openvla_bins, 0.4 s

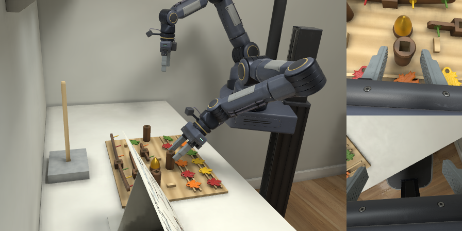R -35 -233 1462, -6 93 36, 12 -35 93, 110. L 4 136 1109, -72 69 5, -28 -36 89, 48. Base. Camera 591, 6 -93 -36

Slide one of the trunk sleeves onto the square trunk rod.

128 128 128 128 128 128 255 118 144 131 128 128 128 111 128 128 128
